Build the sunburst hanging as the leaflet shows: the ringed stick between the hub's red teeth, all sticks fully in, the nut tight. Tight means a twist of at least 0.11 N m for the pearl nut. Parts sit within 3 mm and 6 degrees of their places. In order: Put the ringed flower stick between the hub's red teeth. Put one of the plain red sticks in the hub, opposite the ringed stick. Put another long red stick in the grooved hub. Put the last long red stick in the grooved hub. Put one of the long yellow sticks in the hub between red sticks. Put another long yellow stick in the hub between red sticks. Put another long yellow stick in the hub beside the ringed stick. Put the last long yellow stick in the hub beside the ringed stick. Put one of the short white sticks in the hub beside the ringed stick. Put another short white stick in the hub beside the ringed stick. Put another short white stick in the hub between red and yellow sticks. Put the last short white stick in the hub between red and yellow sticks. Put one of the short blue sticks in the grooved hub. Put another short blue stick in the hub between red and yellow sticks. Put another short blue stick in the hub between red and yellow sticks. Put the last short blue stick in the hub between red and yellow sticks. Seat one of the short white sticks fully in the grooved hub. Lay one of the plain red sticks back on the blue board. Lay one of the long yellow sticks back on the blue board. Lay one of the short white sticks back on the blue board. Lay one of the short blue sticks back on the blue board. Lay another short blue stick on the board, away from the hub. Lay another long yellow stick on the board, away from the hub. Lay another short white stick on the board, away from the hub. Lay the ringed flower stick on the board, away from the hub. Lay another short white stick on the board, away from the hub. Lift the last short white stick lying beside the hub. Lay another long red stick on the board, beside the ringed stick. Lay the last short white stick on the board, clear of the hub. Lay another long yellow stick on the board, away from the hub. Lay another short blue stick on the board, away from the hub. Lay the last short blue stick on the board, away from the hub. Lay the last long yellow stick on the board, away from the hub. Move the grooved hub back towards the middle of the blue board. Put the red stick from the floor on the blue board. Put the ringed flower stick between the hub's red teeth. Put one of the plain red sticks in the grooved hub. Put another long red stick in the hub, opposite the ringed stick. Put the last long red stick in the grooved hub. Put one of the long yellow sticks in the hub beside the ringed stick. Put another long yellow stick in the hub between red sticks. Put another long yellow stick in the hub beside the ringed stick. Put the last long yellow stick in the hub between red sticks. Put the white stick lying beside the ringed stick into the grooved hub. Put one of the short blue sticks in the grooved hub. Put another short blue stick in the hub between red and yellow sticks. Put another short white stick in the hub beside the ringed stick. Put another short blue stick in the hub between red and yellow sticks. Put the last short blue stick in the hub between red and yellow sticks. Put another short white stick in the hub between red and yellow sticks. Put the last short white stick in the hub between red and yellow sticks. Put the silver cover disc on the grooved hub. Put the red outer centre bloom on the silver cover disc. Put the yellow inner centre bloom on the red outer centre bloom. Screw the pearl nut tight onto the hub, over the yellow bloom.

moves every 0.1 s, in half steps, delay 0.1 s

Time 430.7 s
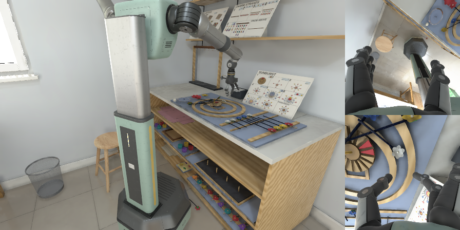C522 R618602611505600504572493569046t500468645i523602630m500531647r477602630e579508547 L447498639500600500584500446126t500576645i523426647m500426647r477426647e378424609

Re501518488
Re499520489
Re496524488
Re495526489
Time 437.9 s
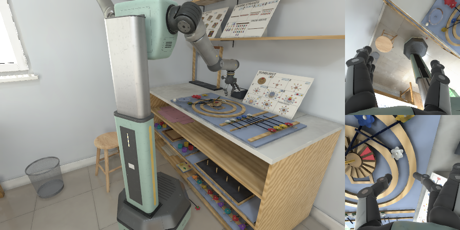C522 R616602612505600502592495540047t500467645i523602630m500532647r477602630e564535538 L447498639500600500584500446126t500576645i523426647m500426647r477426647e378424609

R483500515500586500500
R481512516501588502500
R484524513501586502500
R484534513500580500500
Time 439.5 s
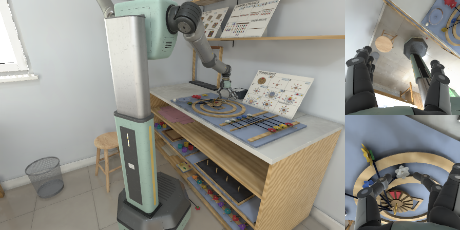C522 R611613618502600498579497439047t500467645i523602630m500532647r477602630e559530547 L446498639500600500584500446126t500576645i523426647m500426647r477426647e378424609

R499496494
hold
hold
hold
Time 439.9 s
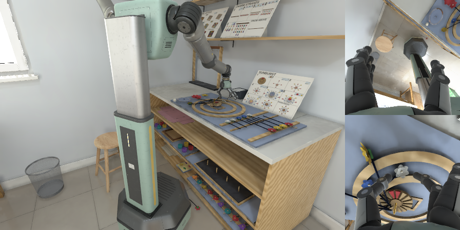C522 R611613618502600498579497439047t500467645i523602630m500532647r477602630e559531547 L446498639500600500584500446126t500576645i523426647m500426647r477426647e378424609

hold
hold
hold
hold
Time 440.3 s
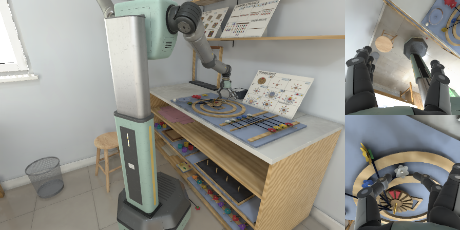C522 R611613618502600498579497439047t500467645i523602630m500532647r477602630e559531547 L446498639500600500584500446126t500576645i523426647m500426647r477426647e378424609

hold
hold
hold
hold
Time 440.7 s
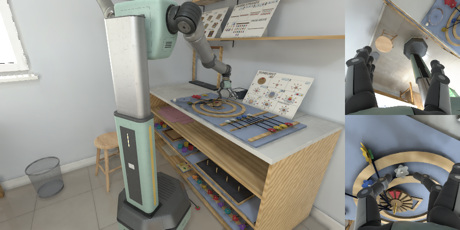C522 R611613618502600498579497439047t500467645i523602630m500532647r477602630e559531547 L446498639500600500584500446126t500576645i523426647m500426647r477426647e378424609

hold
hold
hold
hold
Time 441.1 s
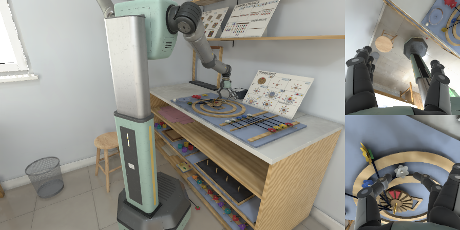C522 R611613618502600498579497439047t500467645i523602630m500532647r477602630e559531547 L446498639500600500584500446126t500576645i523426647m500426647r477426647e378424609

hold
hold
hold
R500506496503500505500
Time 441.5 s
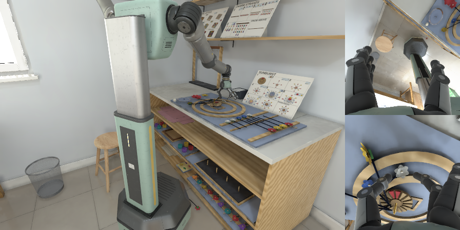C522 R611613618502600498579497439047t500467645i523602630m500532647r477602630e559531547 L446498639500600500584500446126t500576645i523426647m500426647r477426647e378424609

R500514496507498510500
R498518496506498508500
R498518496
R498512496
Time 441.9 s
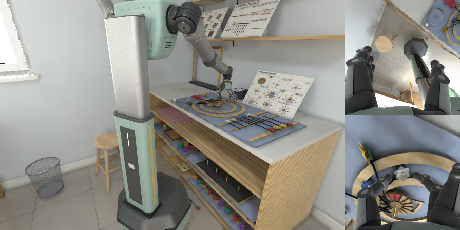C522 R611617618497600502580503440047t500467645i523602630m500532647r477602630e561527549 L447498639500600500584500446126t500576645i523426647m500426647r477426647e378424609

R497506495
hold
hold
hold
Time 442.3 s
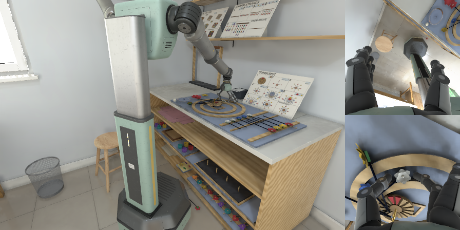C522 R611618618497600502580503440047t500467645i523602630m500532647r477602630e562525550 L446498639500600500584500446126t500576645i523426647m500426647r477426647e378424609

hold
hold
hold
R496496493
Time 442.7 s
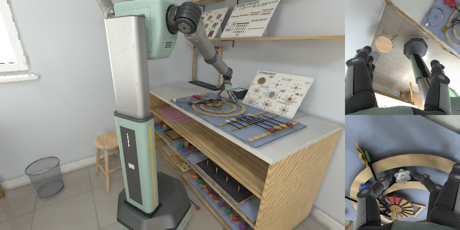C522 R611618618497600502580503440047t500467645i523602630m500532647r477602630e562525550 L446498639500600500584500446126t500576645i523426647m500426647r477426647e378424609

hold
hold
hold
hold
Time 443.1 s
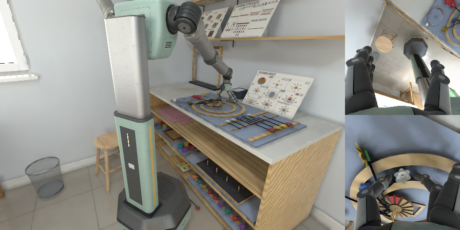C522 R610618618497600502580503440047t500467645i523602630m500532647r477602630e562526549 L446498639500600500584500446126t500576645i523426647m500426647r477426647e378424609

hold
Rt500502500m500498500
Rt500505500m500495500
hold
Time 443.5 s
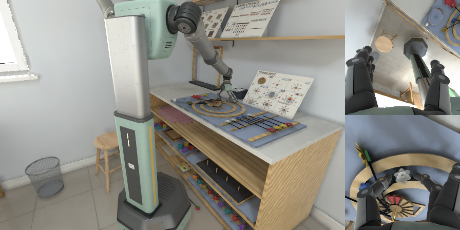C522 R610618618497600502580503440045t500468645i523602630m500530647r477602630e562526549 L446498639500600500584500446126t500576645i523426647m500426647r477426647e378424609

Rt500505500m500495500
Rt500505500m500495500
Rt500505500m500495500
Rt500505500m500495500
